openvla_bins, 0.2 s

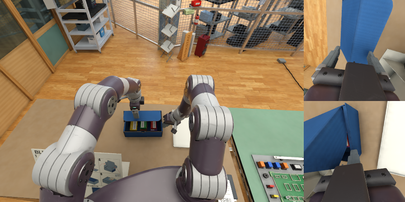R 81 159 928, -42 48 77, 91 22 36, 0. L -87 48 824, 0 53 85, 0 85 -53, 86. Base. Camera 909, 0 -64 -77

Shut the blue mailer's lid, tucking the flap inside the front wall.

127 132 132 128 128 128 0 128 140 134 128 128 128 235 128 128 128
